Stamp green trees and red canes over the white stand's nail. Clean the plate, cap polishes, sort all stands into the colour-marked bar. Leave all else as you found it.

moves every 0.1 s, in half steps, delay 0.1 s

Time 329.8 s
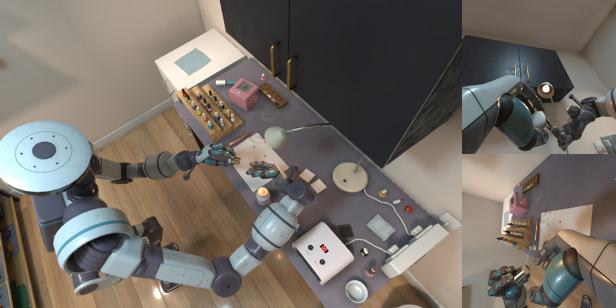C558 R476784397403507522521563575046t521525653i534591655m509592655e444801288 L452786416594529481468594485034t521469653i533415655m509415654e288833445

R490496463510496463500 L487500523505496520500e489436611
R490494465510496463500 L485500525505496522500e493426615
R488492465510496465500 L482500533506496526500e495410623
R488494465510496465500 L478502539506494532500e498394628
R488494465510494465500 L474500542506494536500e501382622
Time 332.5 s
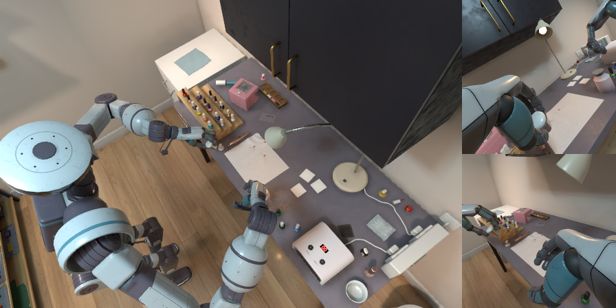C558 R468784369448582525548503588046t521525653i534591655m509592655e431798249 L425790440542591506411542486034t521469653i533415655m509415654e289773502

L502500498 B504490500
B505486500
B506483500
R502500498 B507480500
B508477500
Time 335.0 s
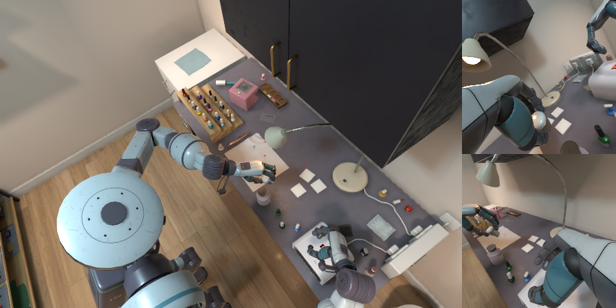C558 R536784315449582526548503588046t521525653i534591655m509592655e499798195 L494790387542591506410542487034t521469653i533415655m509415654e358773449

B509475499
B508477500
B507480500
B505484500
B504487500
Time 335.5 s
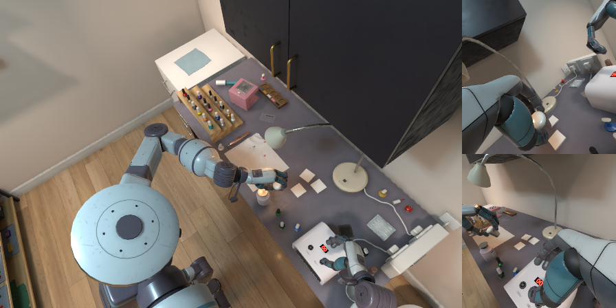C558 R546784308449582526548503588046t521525653i534591655m509592655e507798189 L503790379542591506410542487034t521469653i534415655m509415654e367773443

B503490500
B502494500
hold
hold
hold
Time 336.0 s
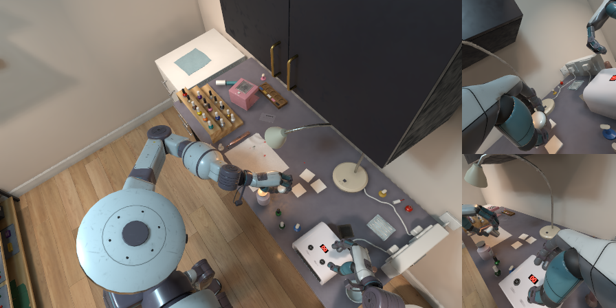C558 R549785305448582526548503588046t521525653i534591655m509592655e511798186 L507790376542591506410542487034t521469653i534415655m509415654e371773440

L524504501496496502500
L552510499494492504500
L580518499492490506500
L592520500490488507500e597534478
L582516501492488504500e587526479
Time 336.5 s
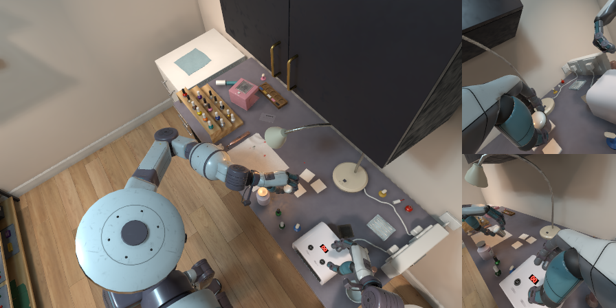C558 R549784305449582526548503588046t521525653i534591655m509592655e511798186 L516792376539592504410539481034t521469653i534415655m509415654e381778438

L564514498496488502500e569520480
L560514498498488502500
L566518498496488502500
L586522497496484504500t500490498i499506498m500504499
L602528494496482506500e605520455
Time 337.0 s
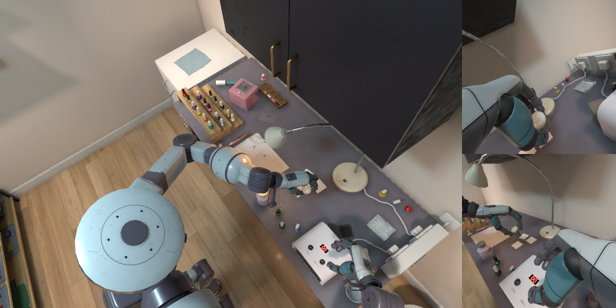C558 R549784305449582526548503588046t521525653i534591655m509592655e510798186 L535797376535594503411534469034t521469653i534415655m509415654e401784431

L612530491498482508500e615512449
L612530493499482510500e613506445
L612528493499482512500e613500441
L612528493497484514500e610490437
L614526493497488516500e610480435
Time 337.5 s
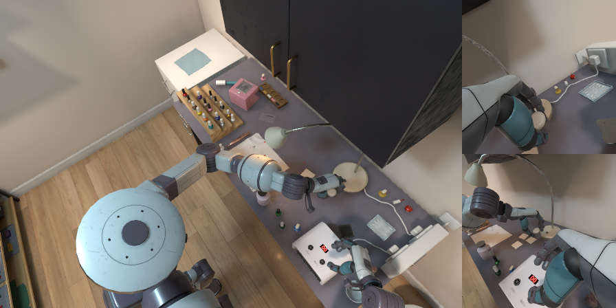C558 R549784305449582525548503588046t521525653i534591655m509592655e511798186 L566806374524597505415523453033t521469653i533415654m509415655e436786414

L614526493497490518500e610470431
L614526495495492520500e612462425
L610526495493494522500e609452419
L586536497495496518500
L558546496499498510500
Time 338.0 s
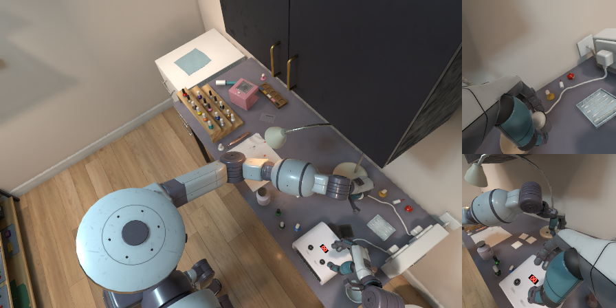C558 R549784305449582525548503588046t521525653i534591655m509592655e511798186 L594814372503600500416503446033t521469653i533415654m509415655e463776394

L526548500500498504500
L508540504
L500532502
L500524500
L500512500
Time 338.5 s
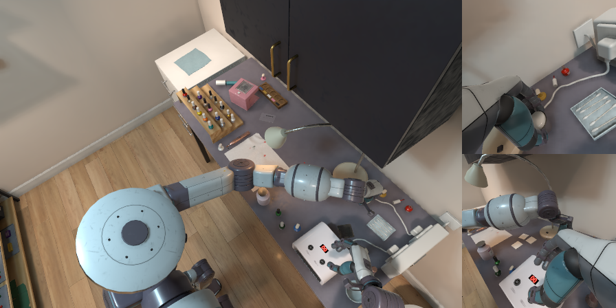C558 R549784305449582526548503588046t521525653i534591655m509592655e511798186 L599824372499600500417500445033t521469653i533415654m509415655e466778388

hold
hold
hold
Lt501495499i500502499m500502499
Lt501500500i500499500m500500501
Lt500501500m500499500
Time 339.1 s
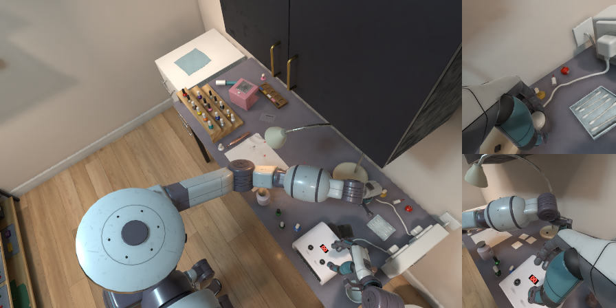C558 R549784305449582526548503588046t521525653i534591655m509592655e510798186 L599825372500600500417500445033t520469653i533415654m509415654e466779389

Li500499500m500499500
Lt500501500i500499500m500499499
Lt500501500i500499500m500498500
Lt500505500i500495500m500495500
Lt500509500i500491501m500492500
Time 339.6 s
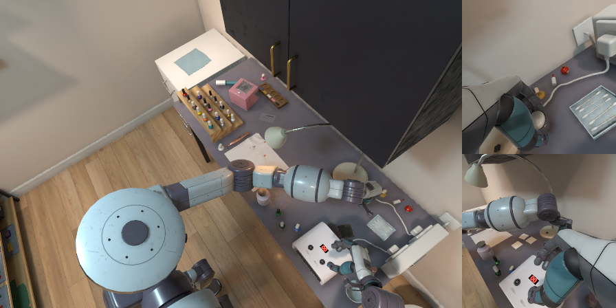C558 R549784305449582526548503588046t521525653i534591655m509592655e510798186 L599825372500600500417500445039t520472653i533412654m509411655e466779389

hold
Lt501505500i500496500
hold
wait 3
L500478500t500501500i500499500m500499500
L496456500
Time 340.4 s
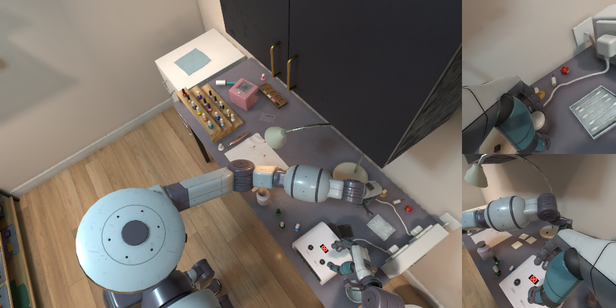C558 R549784305449582526548503588046t521525653i534591655m509592655e510798186 L599825372500600500417500445054t521479654i534405654m509405654e466779389

L482442503500502498500m500499500e490482531
L460448508500504498500t500499500i500501500
L433462518502506496500i500501500
L409482522502508496500m500502500
L397498524500508496500t500497500m500501500
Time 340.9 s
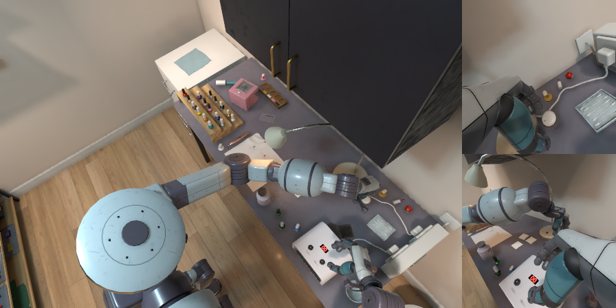C558 R549784305449582526548503588046t521525653i534591655m509592655e510798186 L591813373503600501415503447055t521479654i534405654m509404654e460777398

L395502522500508496500t500493499i500503500m500503499e406528568
L395506522500508498500t500499500i500502500m500502500e406520564
L397510522500510500500t500496499i500502500m500503500e407516558
L397514524498510502500t500501500m500500501e407514554
L401514524498510504500t500499500m500501500
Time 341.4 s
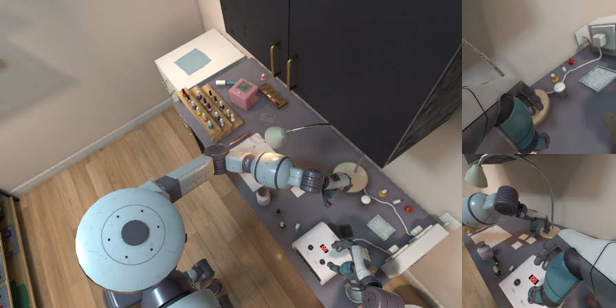C558 R549784305449582526548503588046t521525653i534591655m509592655e510798186 L565813379507600502412507454048t521475653i534407654m509407654e435785415

L413512521498508504500t500494499i500503500m500503499
L429512516498508504500t500500501i500502500m500502500
L445510513498506504500t500498500i500501500m500502500
L453508513498506506500t500503500i500501500
L443508516498508506500t500501500
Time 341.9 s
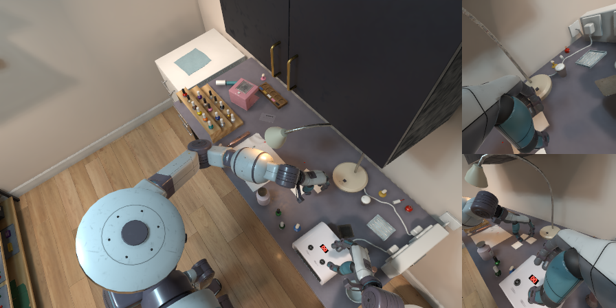C558 R549784305449582526548503588046t521525653i534591655m509592655e510798186 L543816385505600501408505461043t521473653i533409654m509410654e414787426

L431508518498510506500e436484530
L433508516498510506500
L447502513498508506500
L470502506
hold
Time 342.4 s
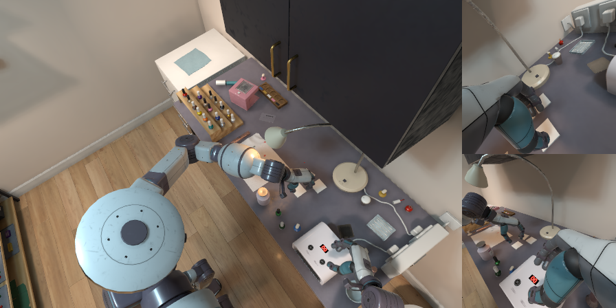C558 R549784305449582526548503588046t521525653i534591655m509592655e510798186 L527818389501600500405501468043t521474653i533410654m509410654e400784432

L500502500
hold
hold
hold
L502520508
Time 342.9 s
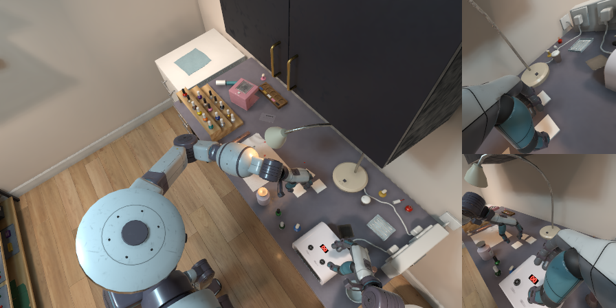C558 R549784305449582526548503588046t521525653i534591655m509592655e510798186 L527818389500600500405500468043t521474653i533410654m509410654e400784432

L505538514
L505548516
L503544516
L503538510
L500528504
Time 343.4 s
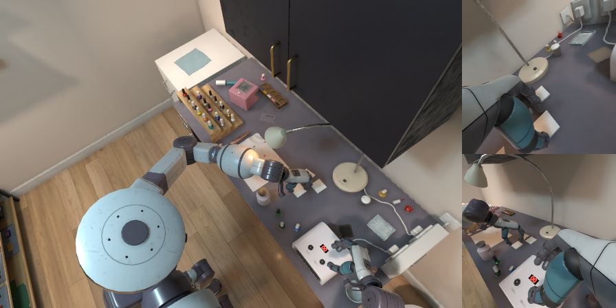C558 R549784305449582526548503588046t521525653i534591655m509592655e510798186 L528828392500600500405500468043t521474653i533410654m509410654e398787430

L500516500
hold
hold
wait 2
L500502500
L500504500
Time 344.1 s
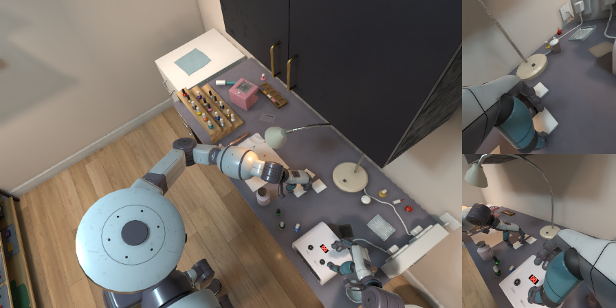C558 R549784305449582526548503588046t521525653i534591655m509592655e510798186 L528831392500600500405500468043t521474653i533410654m509410654e397788430

L500504500
L500504500
L500506500
L500504500t500497500i500502500m500503500
Lt500495500i500503500m500504500
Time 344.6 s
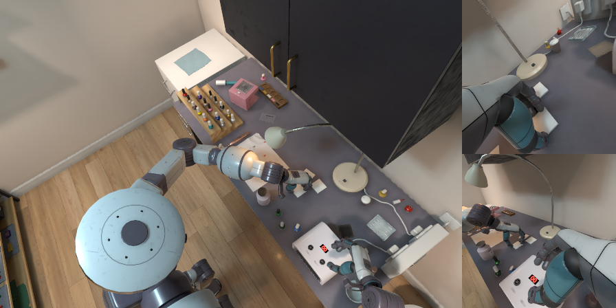C558 R549784305449582526548503588046t521525653i534591655m509592655e510798186 L528831392501600500405501468042t521473653i533411654m509411654e397789430

Lm500504500
Lt500496500i500503500m500504500
Lt500496500i500503500m500504500
Lt500496500i500503500m500504500
Lt500496500i500503500m500504500
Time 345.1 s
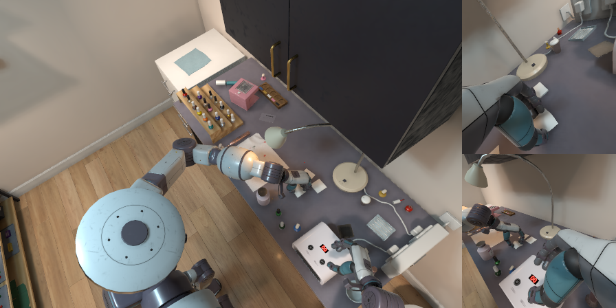C558 R549784305449582526548503588046t521525653i534591655m509592655e510798186 L528831392501600500405501468031t522467653i533414654m509417654e397789430

Lt500496500i500503500m500504500
Lt500496500i500503500m500504500
Lt500496500i500503500m500505500
Lt500496500i500503500m500505500
Lt500496500i500503501m500505500
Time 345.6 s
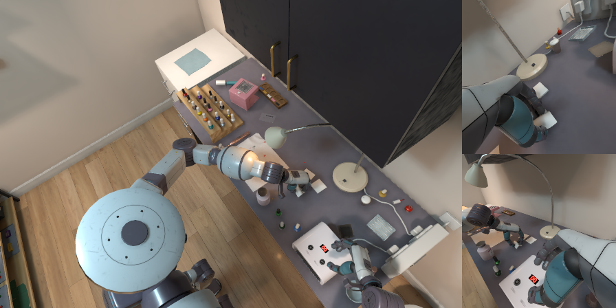C558 R549784305449582526548503588046t521525653i534591655m509592655e510798186 L528831392501600500405501468019t522461653i533419654m509424654e397789430

L500506500t500496500i500503501m500505500
Lt500496500i500504500m500505500
L498504500t500496500i500506500m500505500
Lt499496500i500506500m500505500
Lt499496500i500505500m500505500
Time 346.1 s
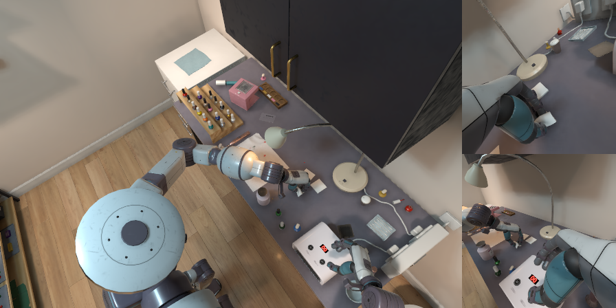C558 R549784305449582526548503588046t521525653i534591655m509592655e510798186 L528831393501600500405501468008t522456653i534424655m509431655e397789430

Lt500495500i500506500m500505500
Lt500494500i500506500m500506500
Lt500493499i500506500m500507499
Lt500497499i500507500m500502499
L500506498i500507499
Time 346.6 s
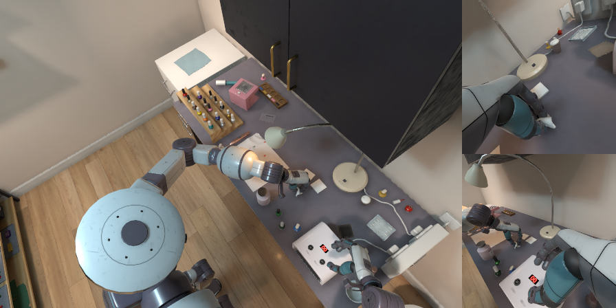C558 R549784305449582526548503588046t521525653i534591655m509592655e510798186 L528831393501600500405501468001t521455655i534432655m510434657e397788430

Lt500492498i500504499m499505498
L500504498t501481495i498506497m499510496
Lt503469489i496511494m498515492
Lt505462484i495516493m497519490
Li496516493
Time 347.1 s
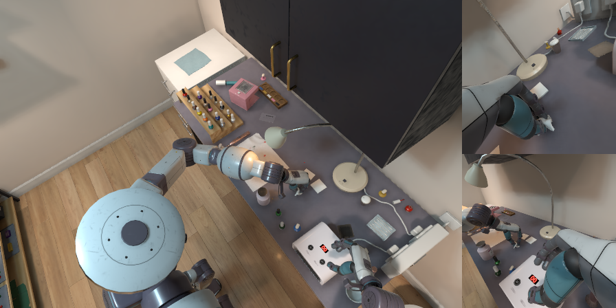C558 R549784305449582526548503588046t521525653i534591655m509592655e510798186 L528831392500600500405500468000t521453654i533435655m510435656e397789430

hold
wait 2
R502496500496502494500 L500482500t504463484
R504490498491506487500 L498462500500502500500
R504484496489508479500 L488446501500508500500
R502482494484510475500 L472444502500514500500
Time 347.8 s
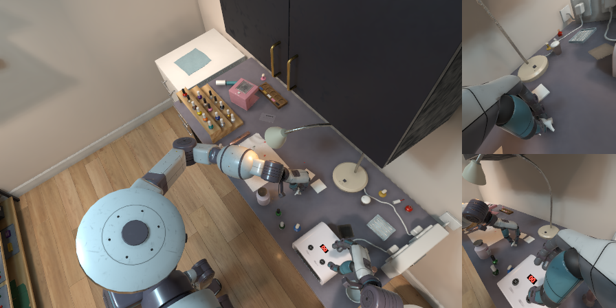C558 R550784305453585524550503587046t521525653i534591655m509592655e512796185 L528827393500600500405500469000t521453654i534435655m512435656e398787431

R504480494482512473500 L450450509500524498500
R504480496482512471500 L437458512500532498500
R504478496482510471500 L431458512498536498500
R504480496480510471500 L432452508498538500500e428440534
R506482496482512471500 L436446506498538502500
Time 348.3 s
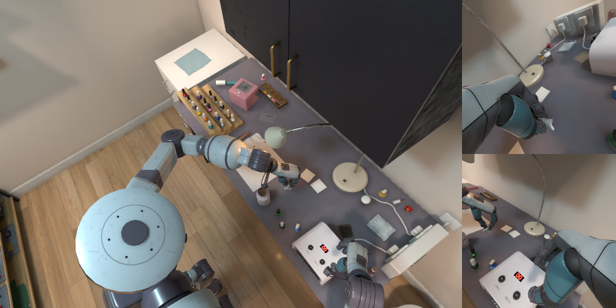C558 R552779302479597512560503580046t521525653i534591655m509592655e518785182 L513813395502600501400502494000t522453655i534435655m511435656e380774440

R504484496482510473500 L440444502498538504500
R504486496485508477500 L444448495498536504500
R504490498489506483500 L449458489498532504500
L461472486498524502500
R500498500 L471482486498518502500
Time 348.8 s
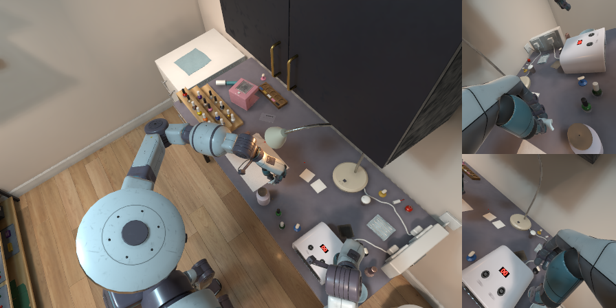C558 R554775301500600500567500574046t521525653i534591655m509592655e523780184 L499800394500600501403500525000t522453655i534435655m511435656e369763444

L469488480498518502500
L462492472498522502500
L462498468498522500500
L466502468500520500500
L479504479500512500500
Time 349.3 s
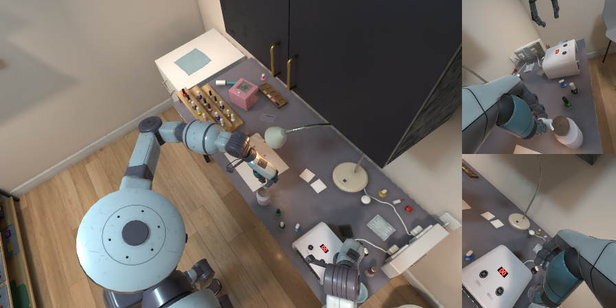C558 R554775301500600500567500575046t521525653i534591655m509592655e523780184 L490798387500600500409500542000t523453655i534435655m511435656e364761444

hold
hold
hold
hold
L500502498
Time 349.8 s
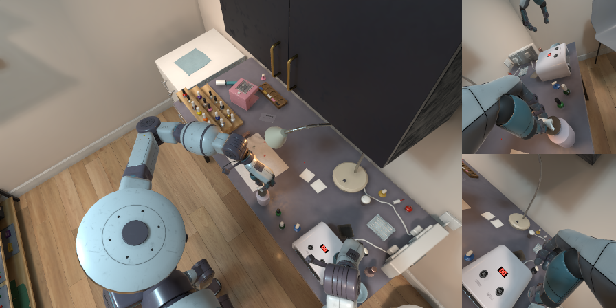C558 R554775301500600500567500575046t521525653i534591655m509592655e523780184 L488798386500600500411500545000t523453655i534435655m511435656e363761444

L498514492
L495528486
L495534484
L497532488e496506496
L498528492
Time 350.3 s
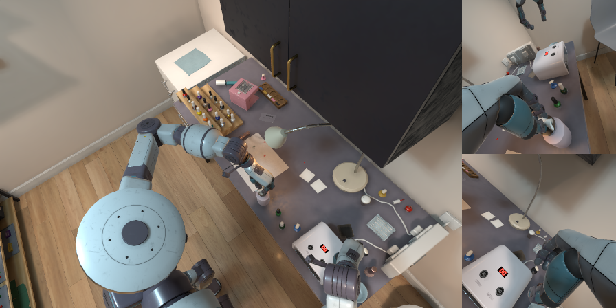C558 R554775301500600500567500575046t521525653i534591655m509592655e523780184 L487803383500600500411500545000t523453655i534435655m511435656e363763444

L498522498
L498522498
L500524500
hold
hold
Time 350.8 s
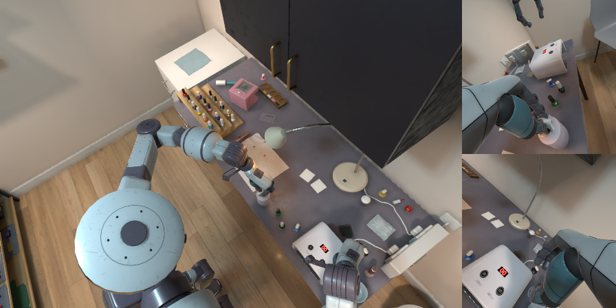C558 R553775301500600500567500575046t521525653i534591655m509592655e523780184 L487807382501600500411501545000t523454655i534435655m511436656e362764443

hold
L502504500
L506484498500500500500
L524468493506500498500
L541462487512500495500
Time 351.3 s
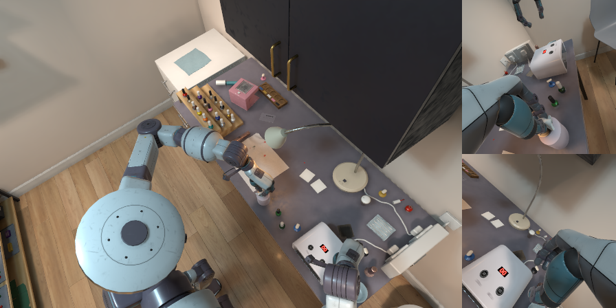C558 R554775301500600500567500575046t521525653i534591655m509592655e523780184 L488804382501600501411500545000t523454655i534435655m511436656e365764443

L567472480520500493500
L584484473523500491500
L582496473521500491500
L569504478516500493500e579518489
L557508480512500493500
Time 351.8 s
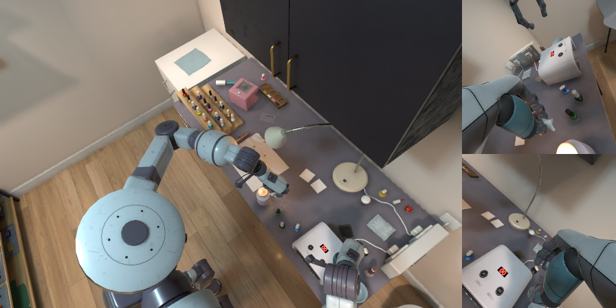C558 R554775301500600500567500574046t521525653i534591655m509592655e523780184 L504800377506599516411499545000t523454655i534435655m511436656e385769442

L553512481510502493500
L567518474508502496500
L582528469508504498500
L594534464504506498500
L596538462502506498500
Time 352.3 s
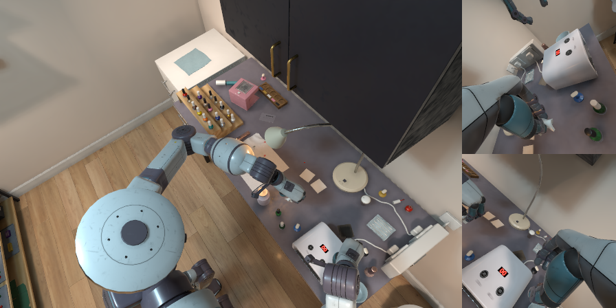C558 R554775301500600500567500575046t521525653i534591655m509592655e523780184 L524805370510596524411498546000t523454655i534435655m511436656e409776434

L594538462498508500500e582518461
L592538464496510500500e578512461
L594536464492514502500e576510459
L596536464488516505500e577510453
L600530464486518507500e581502449
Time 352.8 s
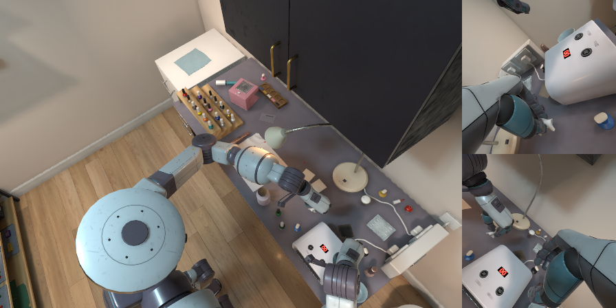C558 R554775301500600500567500575046t521525653i534591655m509592655e523780184 L549815360510598519416497554000t523454655i534435655m511436656e430779422

L600524466484520507500
L600518466483522509500
L596512470483522511500
L581506475485518509500
L559504482488514505500
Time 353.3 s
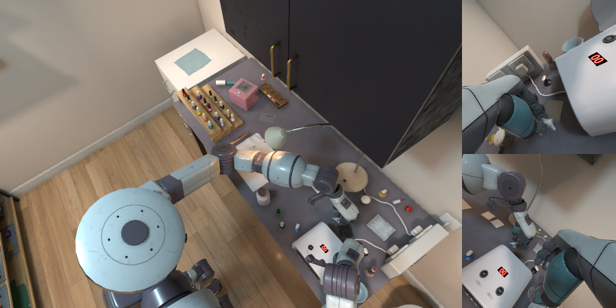C558 R554775301500600500567500575046t521525653i534591655m509592655e523780184 L572820351503600506427498568000t523454655i534435655m511436656e450777409

L531502490494508502500
hold
L500498500500500498500
hold
L498504500
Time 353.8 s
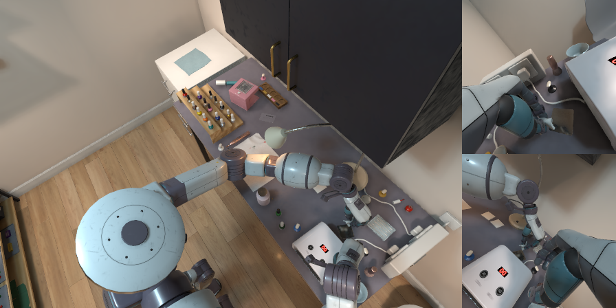C558 R554775301500600500567500575046t521525653i534591655m509592655e523780184 L580821348500600500431500573000t523454655i534435655m511436656e458776401

L494518500
L490534503
L488542503
L488540503
L492534502
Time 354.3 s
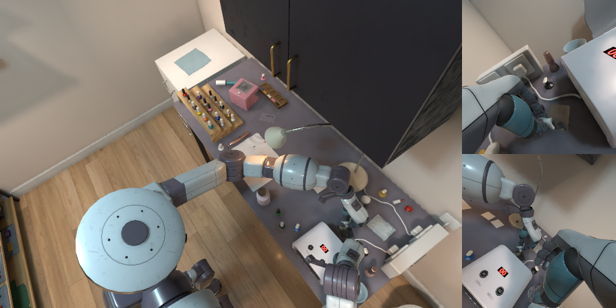C558 R554775301500600500567500575046t521525653i534591655m509592655e523780184 L578827349500600500431500573000t523454655i534435655m511436656e455780401

L498526502
L500516500
hold
hold
hold
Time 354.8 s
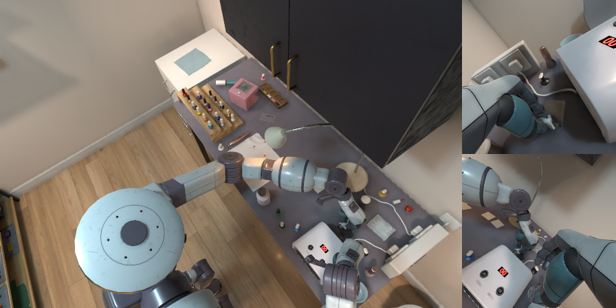C558 R554775301500600500567500575046t521525653i534591655m509592655e523780184 L577831349500600500431500573000t523454655i534435655m511436656e454782401

L501508484e506498498
L504508468e509498491
L505506456
L506504460
L501504486
L497504520
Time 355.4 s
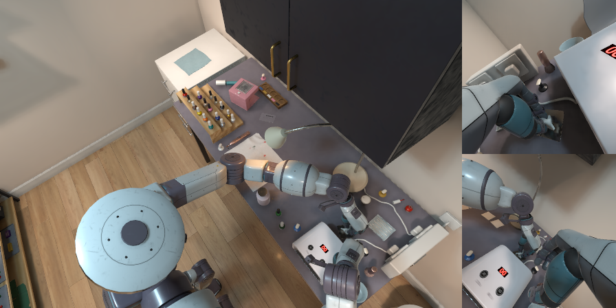C558 R554775301500600500567500575046t521525653i534591655m509592655e523780184 L578831342500600500431500573000t523454655i534435655m511436656e457781399

L494504540
L492504539
L495504508
L497504476
L497504458
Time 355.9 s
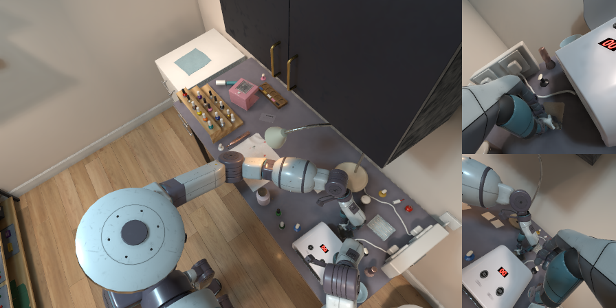C558 R554775301500600500567500575046t521525653i534591655m509592655e523780184 L577831346500600500431500573000t523454655i534435655m511436656e455782401

L498504462
L496504492
L495504524
L494504540
L494504532
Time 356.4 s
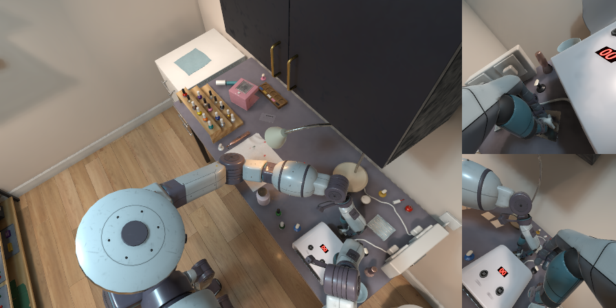C558 R554775301500600500567500575046t521525653i534591655m509592655e523780184 L576831343500600500431500573000t523454655i534435655m511436656e455782400

L496504504e496496508
L499504476
L498504462
L496504468
L496504498
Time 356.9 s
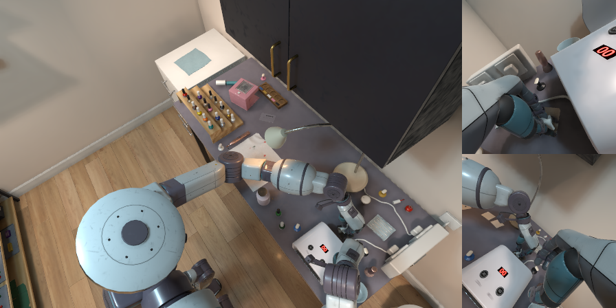C558 R554775301500600500567500575046t521525653i534591655m509592655e523780184 L575831343500600500431500573000t523454655i534435655m511436656e454782401

L496504526
L494504536
L494506528
L496504500
L498504474
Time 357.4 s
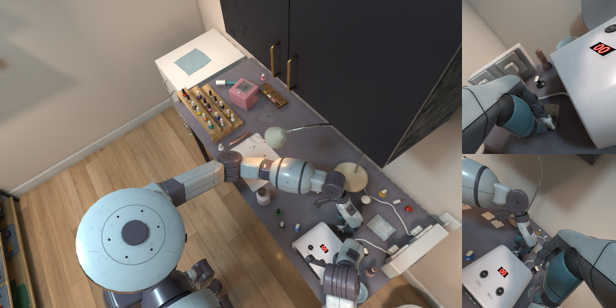C558 R554775301500600500567500575046t521525653i534591655m509592655e523780184 L574831347500600500431500573000t523454655i534435655m511436656e452782403

L498504464
L496504474
L496504502
L496504526
L494504534
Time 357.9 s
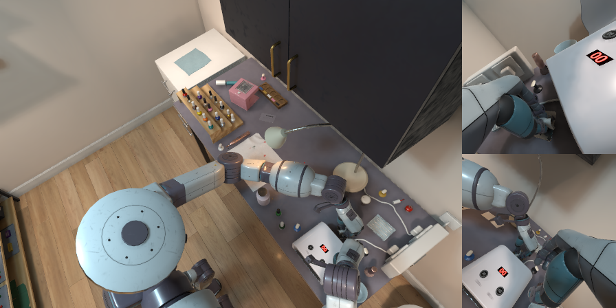C558 R554775301500600500567500575046t521525653i534591655m509592655e523780184 L573831342500600500431500573000t523454655i534435655m511436656e452783402

L495504522
L498504494
L498504472
L498504468
L497504482e502498498
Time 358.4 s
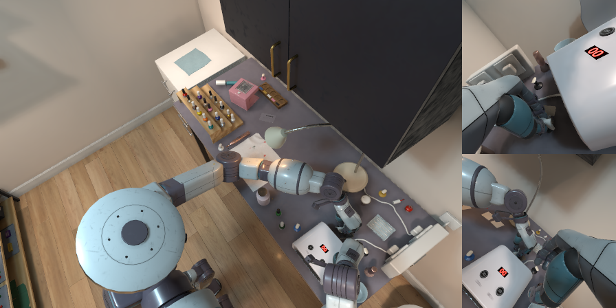C558 R554775301500600500567500575046t521525653i534591655m509592655e523780184 L572831343500600500431500573000t523454655i534435655m511436656e452784402

L496504506e496494508
L496504528
L494496538
L498486534
L511470521
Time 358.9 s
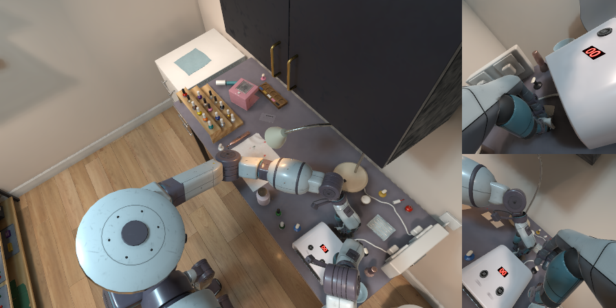C558 R554775301500600500567500575046t521525653i534591655m509592655e523780184 L571830347500600500431500573000t523454655i534435655m511436656e450782405

L526458506
L536458502
L540468504
L528482502
L510494501
